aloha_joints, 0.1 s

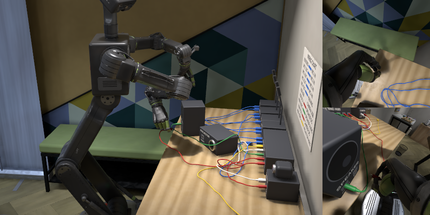R joints 68 -6 -117 103 -114 115 34, 291 -20 26, 33 -1 -95, 2 -100 1, 0, tips 18 35 106, 19 56 108, 7 45 63, -11 43 56, -22 42 51. L joints 82 53 -87 119 -111 107 17, 442 268 182, 50 -12 -86, 49 -78 40, 3, tips 15 -38 124, 23 -56 126, 6 -56 126, -10 -40 66, -22 -39 60. Torso joints 464. Base. Camera 169 -1741 794, 4 94 -35, 100 -5 0
[1.429, 0.920, -1.521, 2.078, -1.938, 1.861, 0.301, 0.03, 0.015, -0.038, 0.124, 0.023, -0.056, 0.126, 0.006, -0.056, 0.126, -0.010, -0.040, 0.066, -0.022, -0.039, 0.060, 1.191, -0.105, -2.035, 1.806, -1.997, 2.007, 0.600, 0.00, 0.018, 0.035, 0.106, 0.019, 0.056, 0.108, 0.007, 0.045, 0.063, -0.011, 0.043, 0.056, -0.022, 0.042, 0.051, 0.464, 0.000, 0.000, 0.000]

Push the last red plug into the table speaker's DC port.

[1.522, 0.836, -1.617, 2.001, -1.813, 1.853, 0.574, 0.03, 0.015, -0.037, 0.124, 0.023, -0.056, 0.126, 0.006, -0.055, 0.125, -0.010, -0.040, 0.067, -0.021, -0.039, 0.060, 1.196, -0.104, -2.028, 1.815, -1.990, 2.014, 0.603, 0.00, 0.019, 0.041, 0.103, 0.020, 0.048, 0.104, 0.007, 0.045, 0.063, -0.010, 0.043, 0.056, -0.021, 0.042, 0.051, 0.460, 0.000, 0.000, 0.000]
